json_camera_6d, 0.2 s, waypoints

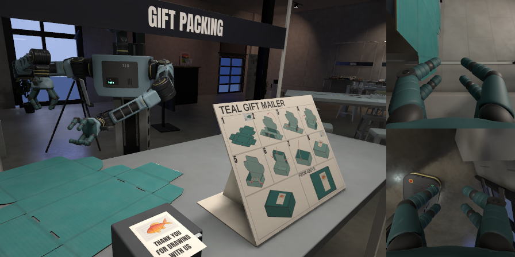R -681 -101 1108, -3 98 21, -97 2 -24, 39, tips 19 -28 131, 19 27 131, -19 27 131, -19 -27 131. L -436 22 897, -16 25 -96, 3 -97 -25, 33, tips 19 25 131, 19 -25 131, -19 -25 131, -19 25 131. Base. Camera 349, 3 -97 -26
{"right": {"position": [-0.681, -0.101, 1.108], "rotation": [0.235, 0.207, -0.950, -0.971, 0.020, -0.236], "gripper": 0.039, "thumb": [0.019, -0.028, 0.131], "index": [0.019, 0.027, 0.131], "middle": [-0.019, 0.027, 0.131], "ring": [-0.019, -0.027, 0.131]}, "left": {"position": [-0.436, 0.022, 0.897], "rotation": [0.987, 0.069, -0.143, 0.031, -0.967, -0.253], "gripper": 0.033, "thumb": [0.019, 0.025, 0.131], "index": [0.019, -0.025, 0.131], "middle": [-0.019, -0.025, 0.131], "ring": [-0.019, 0.025, 0.131]}, "base": [0.000, 0.000, 0.000]}

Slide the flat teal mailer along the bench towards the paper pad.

{"right": {"position": [-0.680, -0.101, 1.106], "rotation": [0.237, 0.215, -0.948, -0.971, 0.022, -0.238], "gripper": 0.039, "thumb": [0.019, -0.028, 0.132], "index": [0.019, 0.027, 0.132], "middle": [-0.019, 0.027, 0.132], "ring": [-0.019, -0.028, 0.131]}, "left": {"position": [-0.435, 0.023, 0.896], "rotation": [0.987, 0.074, -0.141, 0.036, -0.966, -0.256], "gripper": 0.033, "thumb": [0.019, 0.025, 0.131], "index": [0.019, -0.025, 0.132], "middle": [-0.019, -0.025, 0.132], "ring": [-0.019, 0.025, 0.132]}, "base": [-0.010, -0.009, -0.037]}
